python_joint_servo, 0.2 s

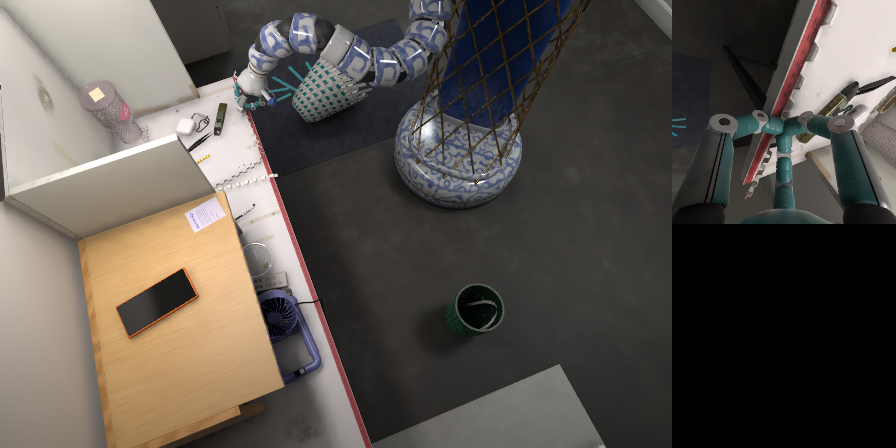R joints 54 5 -27 31 -47 -32 -25, 572 -656 757, 37 -37 -85, 49 -70 52, 0, tips 0 -9 132, 5 3 132, -7 4 131. Torso joints 492. Camera 1192 -3 1821, -33 -19 -92, -41 91 -4
arm.servo_j([0.945, 0.083, -0.479, 0.535, -0.821, -0.551, -0.441])
arm.gripper.move(0.000)
arm.move_thumb(0.000, -0.009, 0.132)
arm.move_index(0.005, 0.003, 0.132)
arm.move_middle(-0.007, 0.004, 0.131)
torso.move(0.492)

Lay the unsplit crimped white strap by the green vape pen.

arm.servo_j([0.946, 0.083, -0.480, 0.535, -0.820, -0.550, -0.441])
arm.gripper.move(0.022)
arm.move_thumb(0.000, -0.021, 0.132)
arm.move_index(0.017, 0.010, 0.132)
arm.move_middle(-0.018, 0.010, 0.132)
